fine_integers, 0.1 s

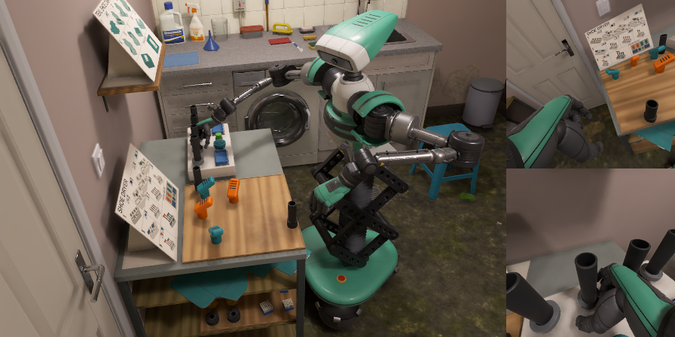R 629 -305 103, 39 45 -80, 69 -72 -7, 42, tips 15 7 125, 15 86 125, 6 43 74, -10 40 66, -22 39 59. L 335 421 232, 1 -20 -98, -100 -3 0, 29, tips 15 -16 125, 15 -77 126, 7 -44 74, -10 -41 66, -21 -39 59. Base. Camera 766 1347 1118, -18 -79 -58, -96 27 -6
62853,-30474,10256,-25473,-9889,-7989,4218,1489,745,12454,1471,8593,12514,641,4333,7375,-957,4028,6605,-2167,3944,5943,33524,42123,23160,21428,-20861,2231,2912,1486,-1629,12456,1467,-7716,12584,666,-4365,7408,-973,-4064,6592,-2135,-3900,5927,0,0,0

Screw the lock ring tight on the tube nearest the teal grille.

63017,-30679,10111,-25869,-9602,-8075,4209,1494,740,12453,1464,8614,12513,642,4334,7385,-958,4028,6613,-2140,3950,5890,33569,42153,23123,21422,-20857,2227,2941,1495,-1632,12457,1468,-7718,12582,667,-4367,7420,-975,-4066,6603,-2152,-3895,5859,-7,-9,3
